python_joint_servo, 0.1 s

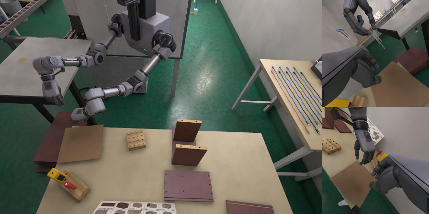R joints 68 -12 54 23 -94 -39, 708 -58 1095, 2 3 -100, 54 84 3, 16, tips 15 31 124, 22 63 125, 5 62 125, -11 40 66, -27 37 60. L joints 53 -8 66 32 -85 -46, 702 70 1008, 13 -18 -98, -52 83 -22, 23, tips 15 -28 124, 22 -66 126, 5 -66 125, -13 -67 121, -32 -67 109. Torso joints 445. Base. Camera 859 760 1855, -50 -35 -79, -60 80 3
right.servo_j([1.189, -0.213, 0.946, 0.397, -1.639, -0.686])
right.gripper.move(0.016)
right.move_thumb(0.015, 0.031, 0.124)
right.move_index(0.022, 0.063, 0.125)
right.move_middle(0.005, 0.062, 0.125)
right.move_ring(-0.011, 0.040, 0.066)
right.move_little(-0.027, 0.037, 0.060)
left.servo_j([0.920, -0.146, 1.156, 0.556, -1.485, -0.799])
left.gripper.move(0.023)
left.move_thumb(0.015, -0.028, 0.124)
left.move_index(0.022, -0.066, 0.126)
left.move_middle(0.005, -0.066, 0.125)
left.move_ring(-0.013, -0.067, 0.121)
left.move_little(-0.032, -0.067, 0.109)
torso.move(0.445)
base.move(0.000, 0.000, 0.000)

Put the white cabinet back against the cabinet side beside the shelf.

right.servo_j([1.189, -0.213, 0.944, 0.397, -1.638, -0.686])
right.move_index(0.021, 0.063, 0.125)
left.servo_j([0.776, -0.092, 1.245, 0.652, -1.359, -0.841])
left.gripper.move(0.024)
left.move_ring(-0.012, -0.067, 0.121)
left.move_little(-0.033, -0.067, 0.109)
